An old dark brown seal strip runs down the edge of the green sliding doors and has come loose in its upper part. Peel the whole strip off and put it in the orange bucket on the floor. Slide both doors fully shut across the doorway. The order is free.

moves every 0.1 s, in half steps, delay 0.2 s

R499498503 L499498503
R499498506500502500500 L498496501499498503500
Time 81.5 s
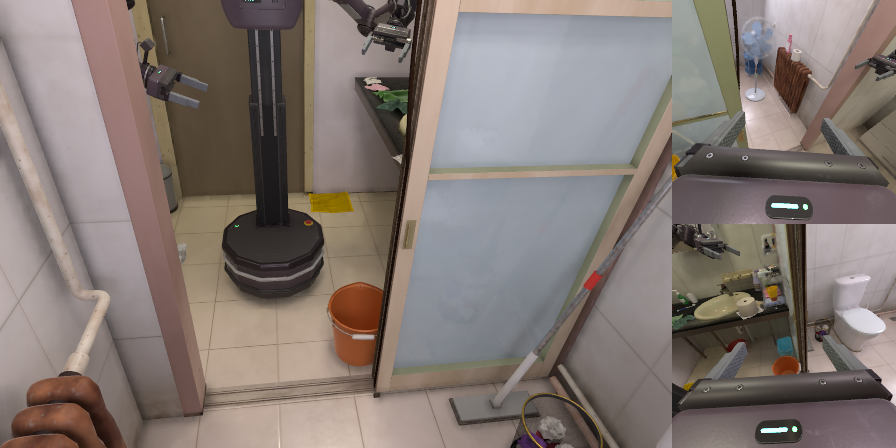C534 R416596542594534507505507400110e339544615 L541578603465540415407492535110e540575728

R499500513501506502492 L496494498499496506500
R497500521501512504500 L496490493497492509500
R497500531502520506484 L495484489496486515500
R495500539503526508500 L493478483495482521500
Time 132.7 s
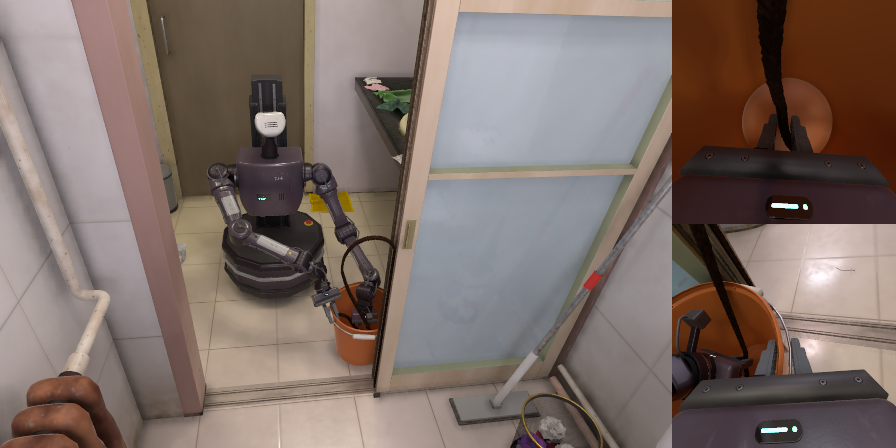C534 R515829558538570440410514459020e414761614 L548865570502596473400501495019e526793666

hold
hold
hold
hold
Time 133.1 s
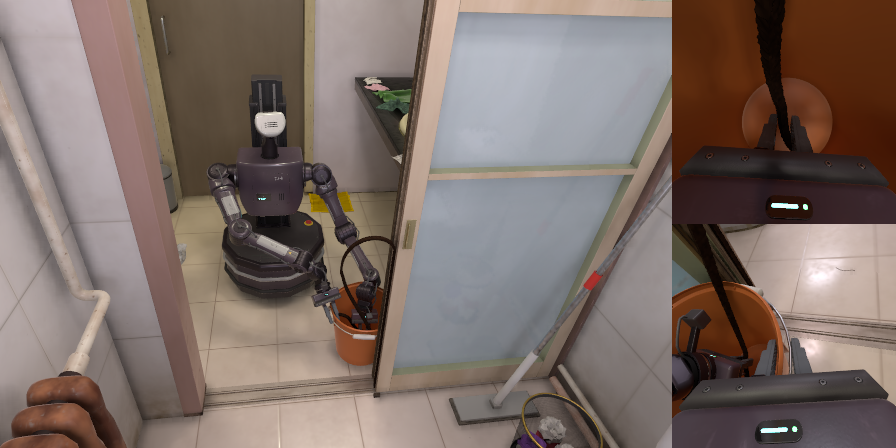C534 R515829558538570440410514459020e414761614 L548865570502596473400501495019e526793666

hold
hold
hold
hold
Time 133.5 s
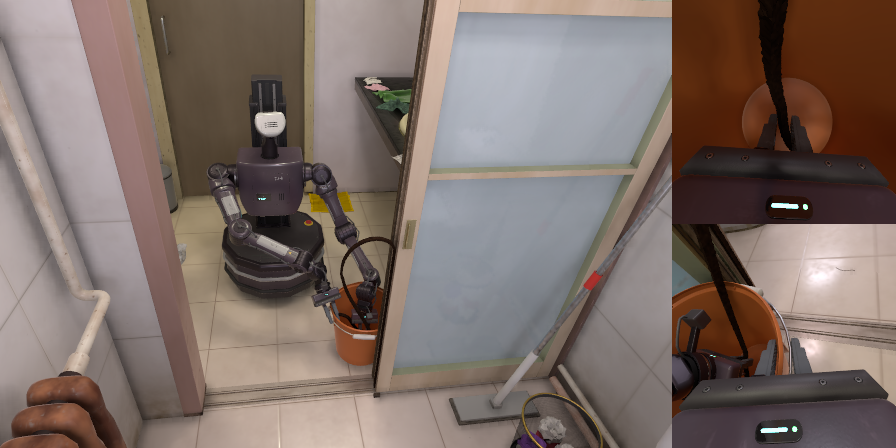C534 R515829558538570440410514459020e414761614 L548865570502596473400501495019e526793666

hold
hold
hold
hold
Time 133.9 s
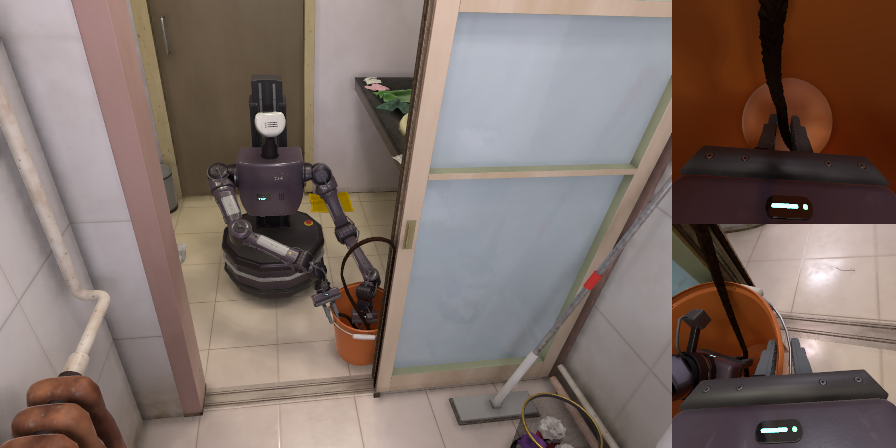C534 R515829558538570440410514459020e414761614 L548865570502596473400501495019e526793666

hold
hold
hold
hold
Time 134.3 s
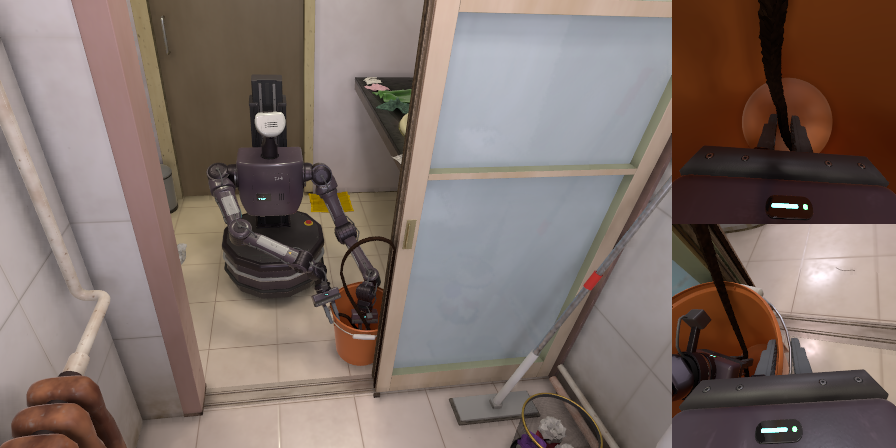C534 R515829558538570440410514459020e414761614 L548865570502596473400501495019e526793666

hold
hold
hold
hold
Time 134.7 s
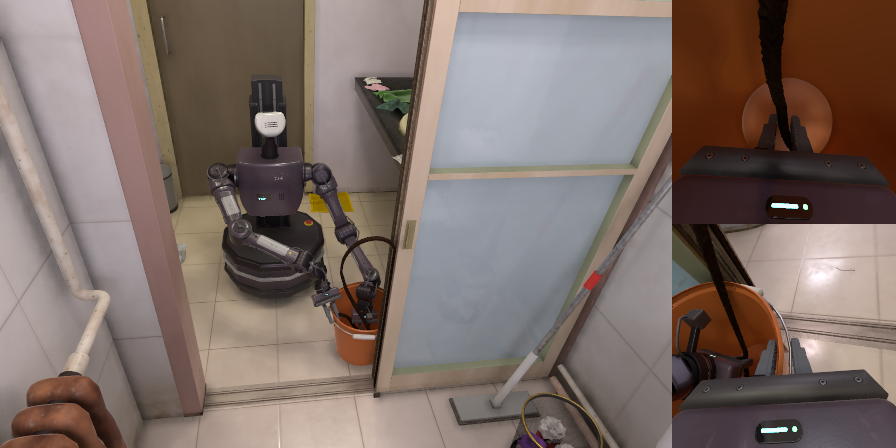C534 R515829558538570440410514459020e414761614 L548865570502596473400501495019e526793666

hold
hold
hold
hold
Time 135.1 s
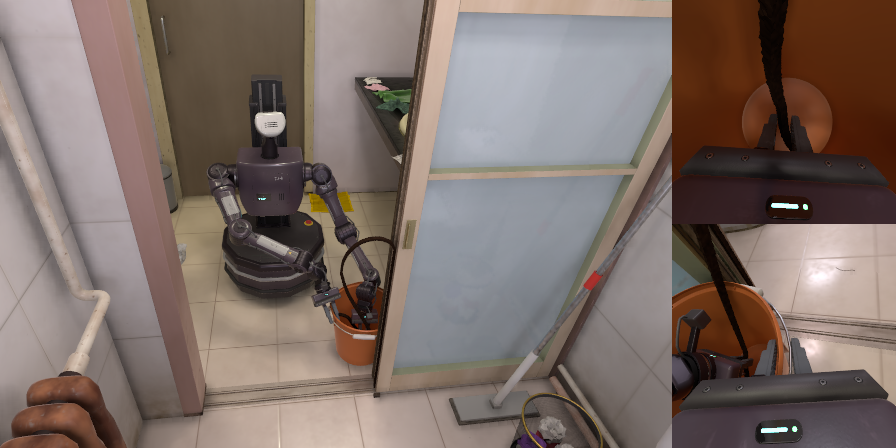C534 R515829558538570440410514459020e414761614 L548865570502596473400501495019e526793666

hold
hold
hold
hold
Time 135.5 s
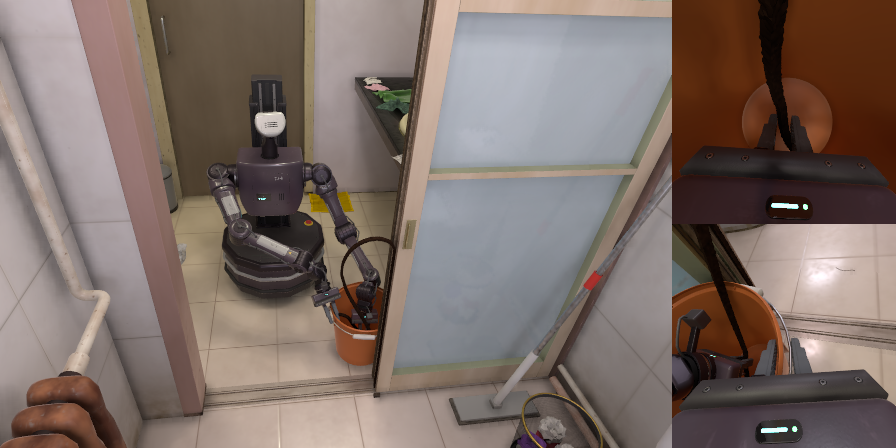C534 R515829558538570440410514459020e414761614 L548865570502596473400501495019e526793666

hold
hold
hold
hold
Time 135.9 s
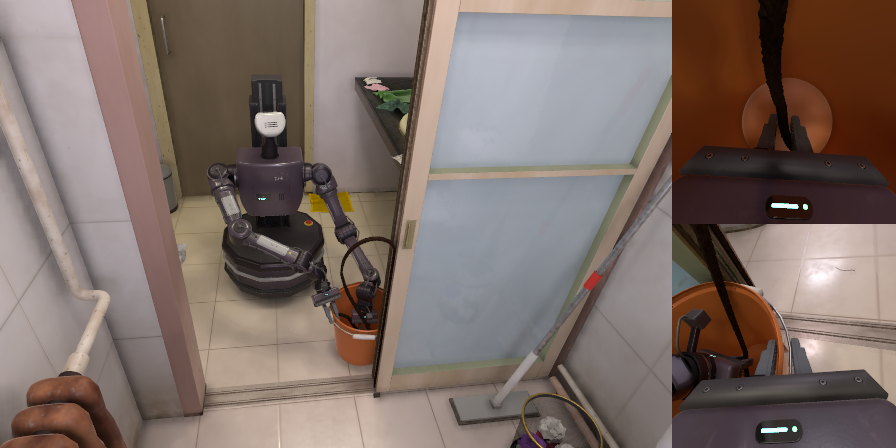C534 R515829558538570440410514459020e414761614 L548865570502596473400501495019e526793666

L500498500500500500518
hold
hold
hold
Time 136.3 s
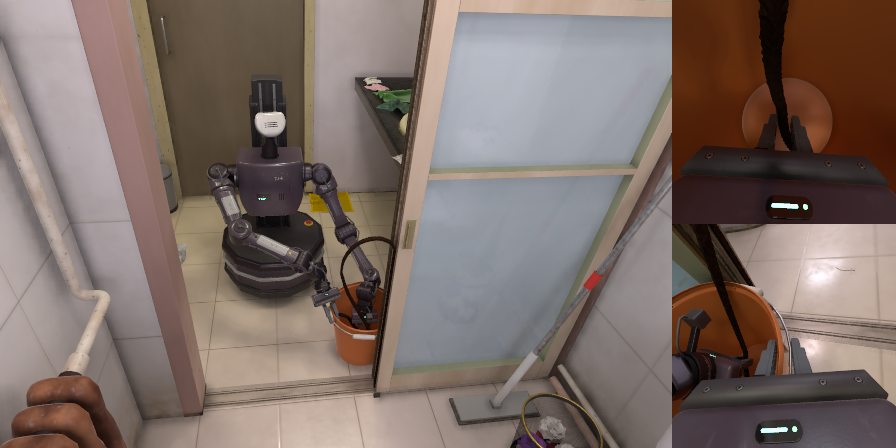C534 R515829558538570440410514459020e414761614 L548865569502596473400500495021e526793666

L498496501499500498517
L498494501
L499490503500500500500
Le512494497
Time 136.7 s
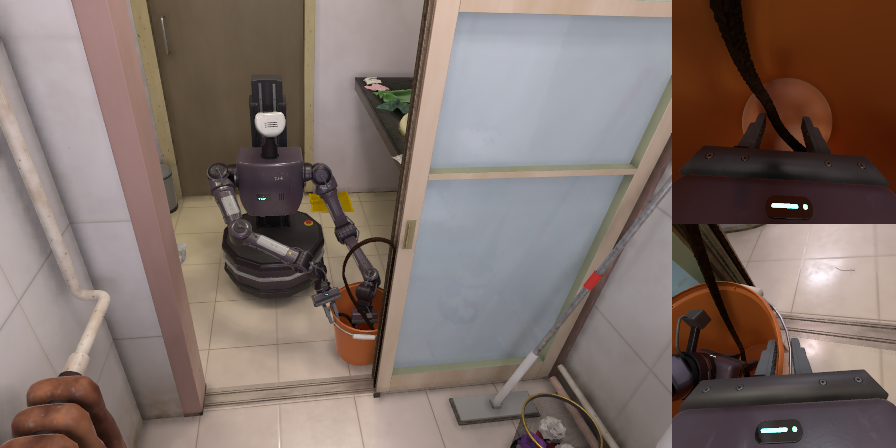C534 R515829558538570440410514459020e414761614 L548864569502596472400501494053e526793666

L500496500e525484495
Le534478494
L500496500e536476493
Le534474494
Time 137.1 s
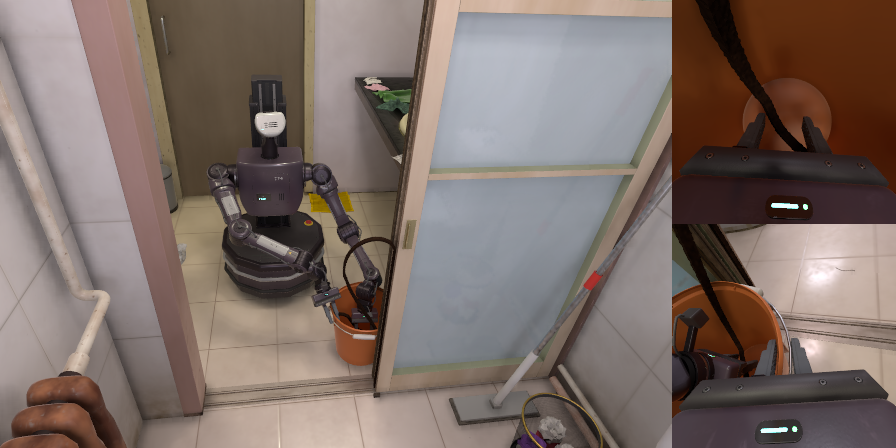C534 R515829558538570440410514459020e414761614 L548864570502596473400501494053e530790665

Le532472493
Le530472491
Le529472490
Le527472489
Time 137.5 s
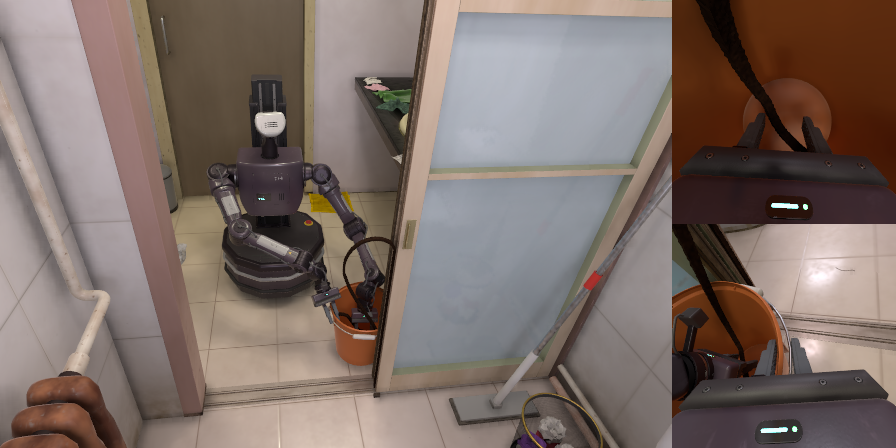C534 R515829558538570440410514459020e414761614 L548864570502596473400501494053e538784664

Le524472489
L498494501500502500507e522472490
L498480504e524474496
L499462506e519480504
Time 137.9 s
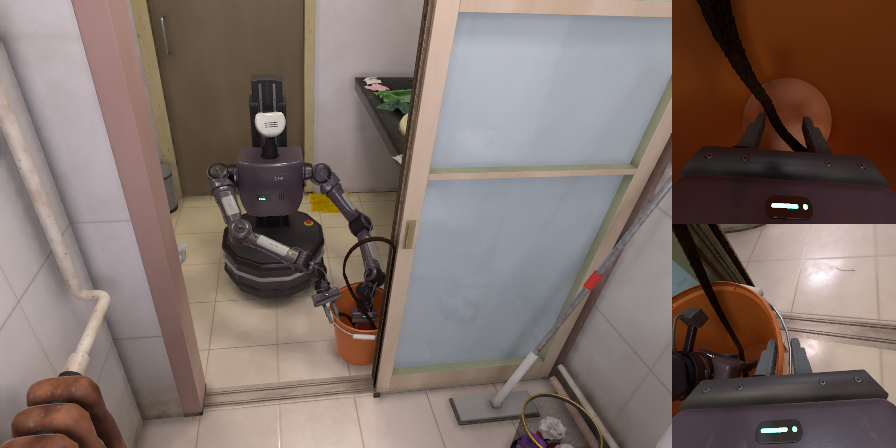C534 R515829558538570440410514459020e414761614 L548863570502596473400501495053e543778662

L497446507
R497498499 L497436509
L498432508497500499500
L498428508496498501500
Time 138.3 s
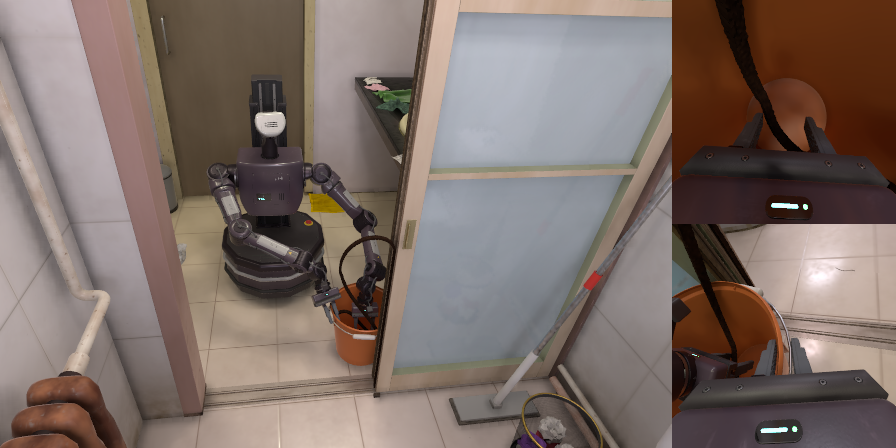C534 R515829558538570440410514460020e414761614 L547853571502596473400501495060e548774665

L498422511493498500500
L498416511489498498500
L496412512484496498500
L496408512480494499500
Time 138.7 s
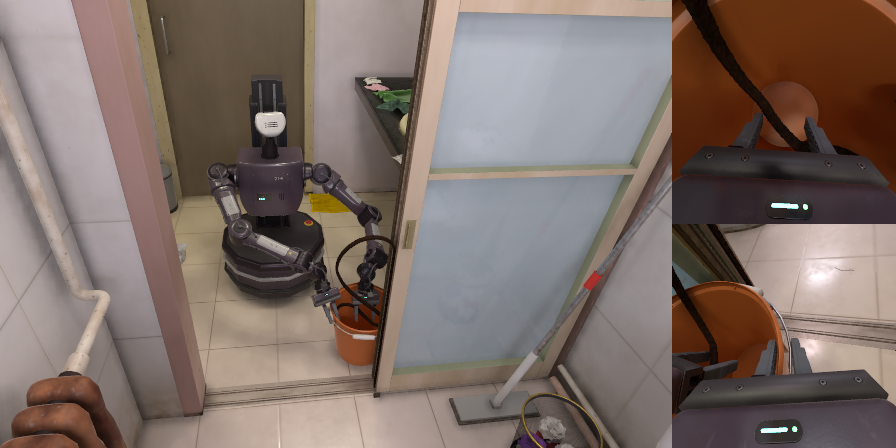C534 R515829558538570439410514460020e414761614 L547836573504594467400501493060e554770670

L497408514477494498500e528474551
L497408514477496498500e525472551
L496416512480496499500
L498428511482496498500
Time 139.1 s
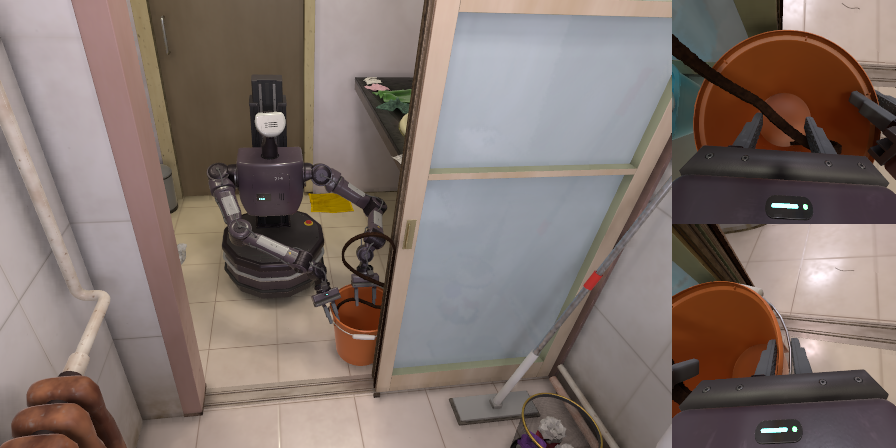C534 R515829557538570439410514460020e414761614 L547816576506588452401501489060e560763681

L498448508487498499500
L498468504493498500500
L500482500
hold
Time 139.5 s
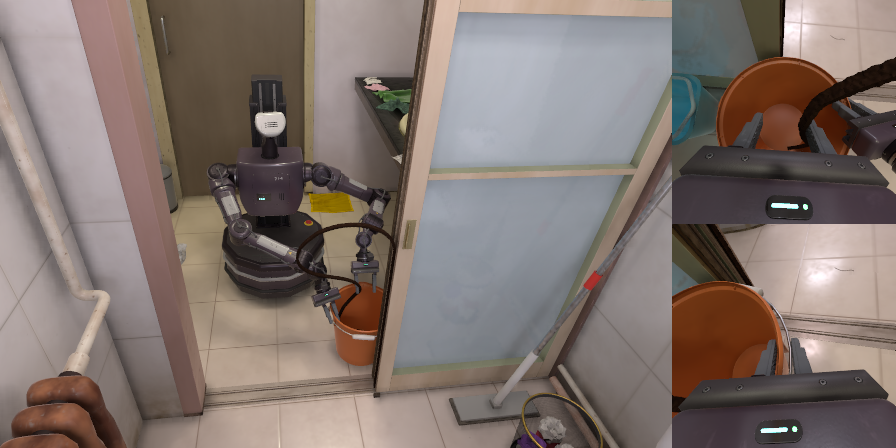C534 R515829557537570439409514460020e414761614 L546805578508582444401501486060e563757687

hold
hold
hold
L498498501
